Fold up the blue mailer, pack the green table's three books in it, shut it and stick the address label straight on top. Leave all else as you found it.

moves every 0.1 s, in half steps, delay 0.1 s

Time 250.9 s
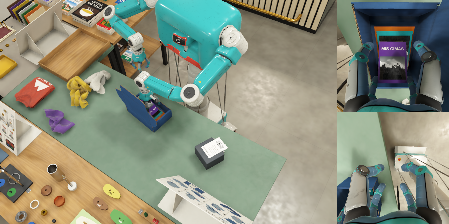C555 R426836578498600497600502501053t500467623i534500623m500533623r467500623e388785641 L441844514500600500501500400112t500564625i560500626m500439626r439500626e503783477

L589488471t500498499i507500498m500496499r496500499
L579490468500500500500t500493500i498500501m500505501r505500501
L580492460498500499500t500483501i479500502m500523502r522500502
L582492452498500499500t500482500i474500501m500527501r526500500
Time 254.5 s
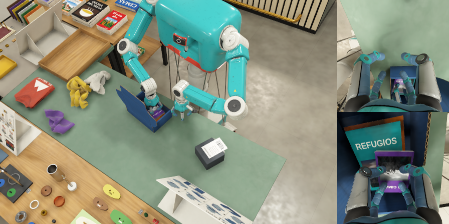C555 R445857513500600500599500486042t500472623i528500623m500527623r472500623e413796578 L488838490498600497501497400051t500532623i532500623m500468623r468500623e549776452

hold
R490502499500494500500m500501501
R480502497502488501500i499500501
R474502495502488501500r498500501
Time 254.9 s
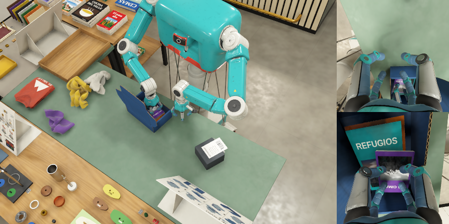C555 R445857513500600499599500488043t500472623i528500623m500528623r473500623e413795578 L488838490498600497501497400051t500532623i532500623m500468623r468500623e549776452

R474502497500488500500
R474502497499486502500
R476502497501488502500i500500499m500498500
R484502500501492502500r498500500
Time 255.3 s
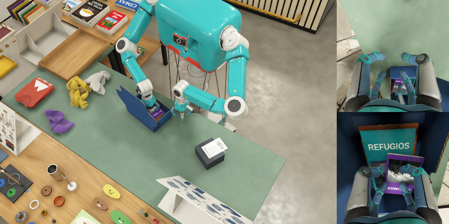C555 R440857512501600499600499498044t500472623i527500624m500530623r473500623e411794578 L488838490498600497501497400051t500532623i532500623m500468623r468500623e549776452

R489500501m500497500r499500500
R495482505i501500500r500500499
R495458509t500499500i502500500m500498500r500500499
R497428520m500501500
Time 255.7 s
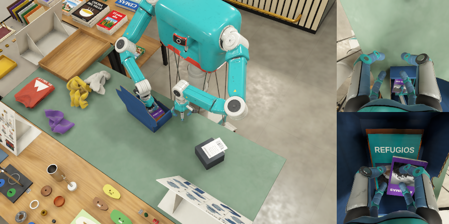C555 R438856512500600500600500502043t500472623i527500623m500528623r471500624e410792578 L488839490498600497501497400051t500532623i532500623m500468623r468500623e549776452

R498416529r499500500
R498442522
R500478508
hold
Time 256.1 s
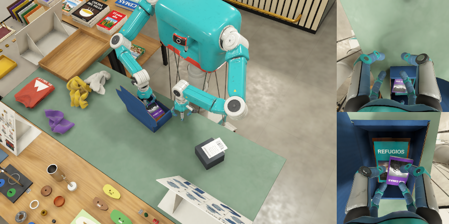C555 R437841516500600499600501502044t500471623i529500623m500529623r471500623e404788581 L488838490498600497501497400051t500532623i532500623m500468623r468500623e549776452

hold
R525494507498514501500t500496500i503500500m500504500r496500500
R549490512493530504500i504500500
R556490514490534506500t500494500i507500500m500507500r493500500
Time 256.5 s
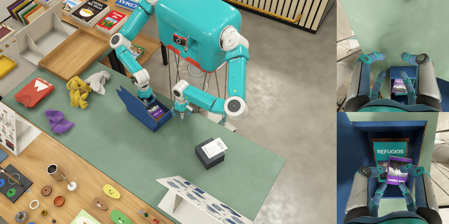C555 R439841516499600499600501498046t500470623i529500623m500529623r470500623e404788581 L488838490498600497501497400051t500532623i532500623m500468623r468500623e549776452

R554492513493534504500t500497500i504500500m500504500r496500500
R555496511493534504500t500493500i507500500m500507500r493500500
R553500511493534504500t500496500i504500500m500504500r497500500
R553508511491534504500t500492500i508500500m500508500r493500500
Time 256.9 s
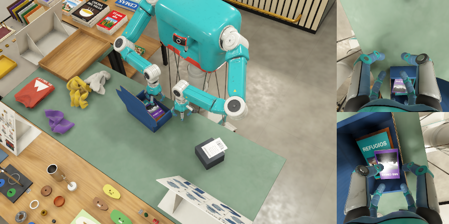C555 R451840519495600494596503472058t500465623i535500623m500535624r464500623e409793580 L488838490498600497501497400051t500532623i532500623m500468623r468500623e549776452

R552514508491534504500t500497500i504500500m500504500r496500500
R548522507491534504500t500493500i508500500m500508500r492500500
R546528507489534503500t500497500i504500500m500504500r496500500
R546530507489534503500t500492500i508500500m500508500r492500500
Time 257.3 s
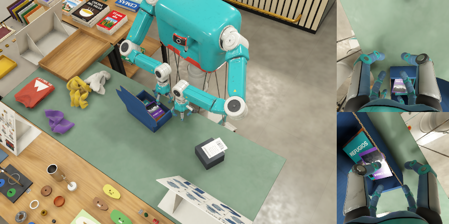C555 R461843520490599489585503448070t500458623i542500623m500542624r459500623e417799579 L488838490498600497501497400051t500532623i532500623m500468623r468500623e549776452

R544526506489530503500r494500500
R528514504493518502500
R510504501
hold
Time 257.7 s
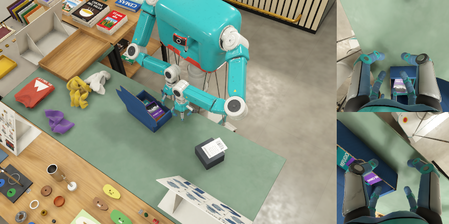C555 R470849521485598485572500431085t500451623i549500623m500549624r452500623e425805579 L488838490498600497501497400051t500532623i532500623m500468623r468500623e549776452

hold
hold
hold
hold
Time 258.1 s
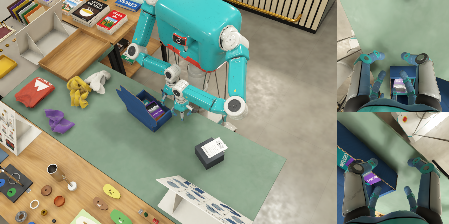C555 R470849521485598485572500431086t500450623i549500623m500549624r451500623e425805579 L488838490498600497501497400051t500532623i532500623m500468623r468500623e549776452

R498498501
hold
hold
hold
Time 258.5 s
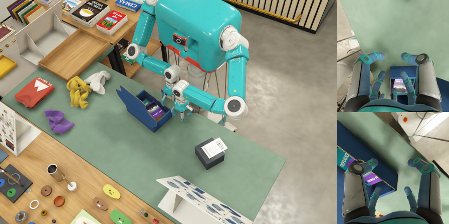C555 R469849521485598485572500431086t500450623i549500623m500549624r451500623e425805579 L488838490498600497501497400051t500532623i532500623m500468623r468500623e549776452

R503518503
R503536505
R503538503
R501534502
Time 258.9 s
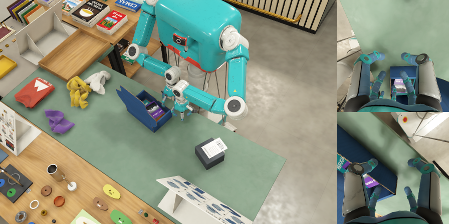C555 R470853521485598485572500431086t500450623i549500623m500549624r451500623e425806580 L488838490498600497501497400051t500532623i532500623m500468623r468500623e549776452

R502532501
R499530504
R490518514
R477504523
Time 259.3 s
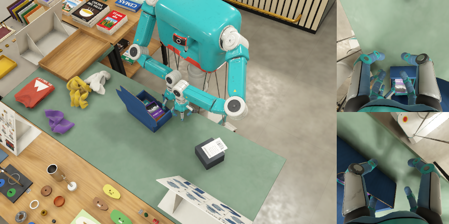C555 R470861522485598485572500431086t500450623i549500623m500549624r451500623e427808582 L488838490498600497501497400051t500532623i532500623m500468623r468500623e549776452

R472498527
R472498527
R470498527
R471496523
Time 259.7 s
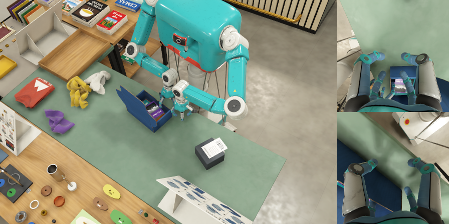C555 R464862527485598485572500431086t500450623i549500623m500549624r451500623e421809587 L488838490498600497501497400051t500532623i532500623m500468623r468500623e549776452

R473496509
R476498495
R476498489
R478498490
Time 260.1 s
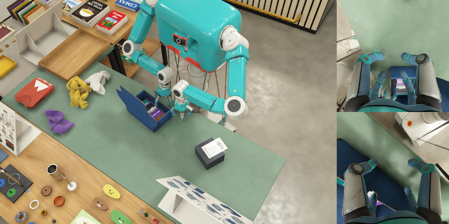C555 R458862529485598485572500431086t500450623i549500623m500549624r451500623e416808591 L488838490498600497501497400051t500532623i532500623m500468623r468500623e549776452

R487498494
R496494499
R502474507
R505450512
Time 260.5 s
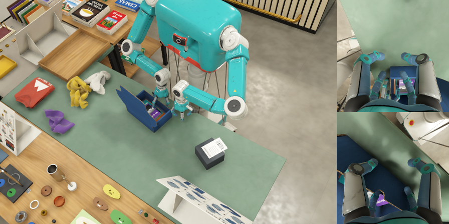C555 R455862527485598485572500431086t500450623i549500623m500549624r451500623e415807591 L488838490498600497501497400051t500532623i532500623m500468623r468500623e549776452

R503430513
R499424512
R498448508
hold
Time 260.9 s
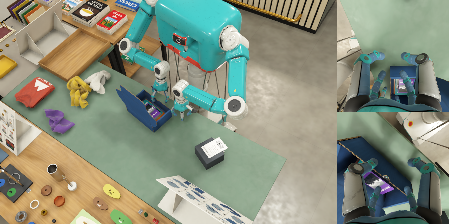C555 R455848530485598484572500431086t500450623i549500623m500549624r451500623e412804590 L488838490498600497501497400051t500532623i532500623m500468623r468500623e549776452

hold
hold
hold
hold
R492460498501514496500t500503500i496500500m500497500r504500500e485478486 L485484486511498513500
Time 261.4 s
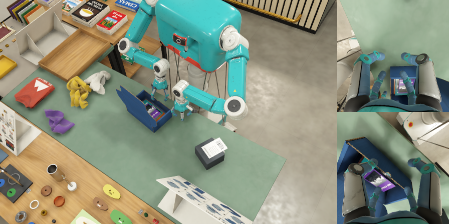C555 R455846530485598485572500431086t500450623i549500623m500549624r451500623e412804590 L488838490498600497501497400051t500532623i532500623m500468623r468500623e549776452

R481422493500530492500t500507500i490500500m500491500r510500500e467448470 L471470469520494524500
R478410490500534492500t500502500i497500500m500498500r502500500e458426465 L467464462524492527500
R477412492500534494500t500507499i490500499m500491499r509500499e458416465 L465466463523492529500
R477412494500534494500t500501500i501500500m500500499r499500500e459408470 L464466465523492529500
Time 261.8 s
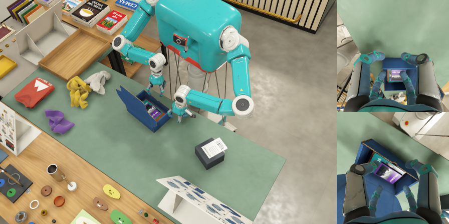C555 R451831529487598488557497418077t500455623i544500623m500545624r456500623e406794585 L481833484481598511505512401051t500532623i532500623m500468623r468500623e557773451

R477410492500536492500t500502500i499500500m500499500r501500500e461402477 L466466466525492530500
R475412487503534490500i502500500m500501500e466398482 L466464466525494530500
R469414483503534490500i499500500m500499500r501500500e471392486 L466466466524494527500
R459416474502534492500t500505499i493500499m500493499r507500499e475394493 L466468466524492527500
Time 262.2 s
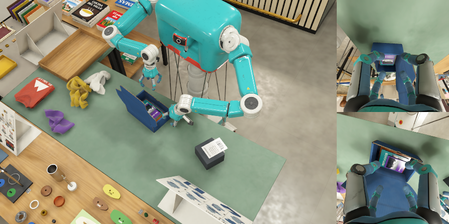C555 R445812526491599492533495406073t500457623i542500623m500543623r458500623e397773579 L473826477460587527505532405051t500532623i532500623m500468623r468500623e565772451

R453422462504530493500t500501500i500500501m500499500r501500500e487416494 L464470467523492529500t500499500i499500500m500502500r502500500
R448434450505526491500i501500500r499500500 L459482476522492527500t500495498i493500498m500507498r507500498
R441444442505522491500 L453498489519494522500t500496500i497500500m500503500r503500500
R436454439507520491500 L455516504511496513500t500495499i494500498m500506498r506500498
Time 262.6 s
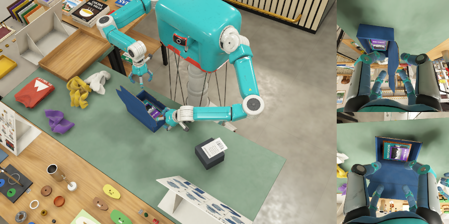C555 R435797517496600496512497401069t500458623i541500623m500541623r459500623e394755578 L463821471442572538503548412045t500530623i529500623m500471623r471500623e567776453

R440460440506516493500 L460530518t500499501i499500501m500501501r501500501
R466476466503510497500 L464538523t500498499i495500499m500505499r505500499
R490490491 L469534522t500493498i489500497m500511497r511500497e465520507
L483518516t500498500i498500500m500502500r502500500e481508503
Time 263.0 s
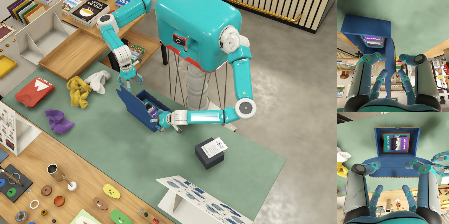C555 R425791507501600501501501400070t500458623i542500623m500542623r458500623e397750574 L454828474439568540502551414039t500527622i525500622m500475622r475500622e560783455

L494504507t500495499i495500498m500505498r505500498
Lt500504501i506500502m500494502r494500502
Lt500499501i500500502m500501502r501500502
Lt500498501i500500502
Lt500497501
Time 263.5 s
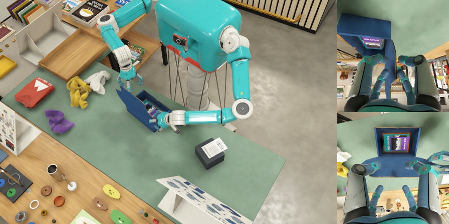C555 R425791507500600500502500400070t500458623i542500623m500542623r458500623e397750573 L452830475439568540502551414034t500525622i523500622m500477622r477500622e557784455

Lt500499500i499500500m500502500r502500500
Lt500495498i492500497m500508496r509500496
Lt500497500i497500500m500504500r504500500
Lt500496500i496500500m500504500r504500500
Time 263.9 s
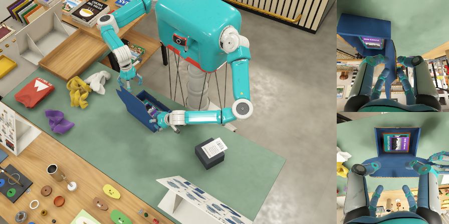C555 R425791507500600500502500400070t500458623i542500623m500542623r458500623e397750574 L452830475439569539502551414025t500520622i519500622m500482622r483500622e557784455

Lt500498501i498500501r502500501
Lt500496501i497500501m500503501
Lt500497500i498500500m500501500r501500500
Lt500491496i488500494m500513494r513500494
Lt500484491i477500487m500523486r523500487
